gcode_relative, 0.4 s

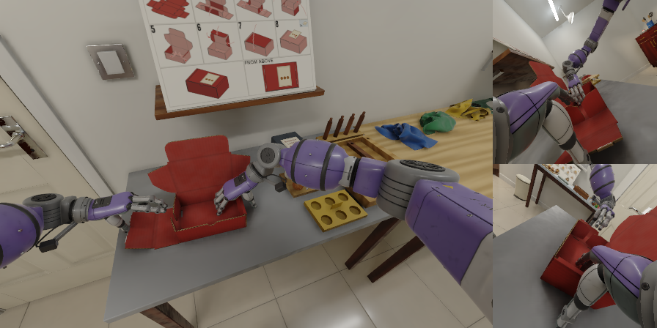R 517 -83 17, 2 2 -100, 5 100 2, 96, tips 15 -12 123, 21 106 124, 3 97 126, -13 107 121. L 522 175 51, -1 -57 -82, -6 82 -57, 96, tips 15 27 116, 23 -105 125, 7 -106 125, -10 -40 66. Base. Head -15 42. Camera 160 -20 531, 72 -19 -67, -26 -97 0

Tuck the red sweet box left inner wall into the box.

T1 M100 (middle) 0.4 5.8 -1.6
T2 G91 G1 X-0.1 Y-20.9 Z13.9 A-0.3 B0.2 C-0.1 S89.0
T2 M100 (thumb) 0.4 -13.1 2.7
M100 (base) 0.0 -0.2 0.0
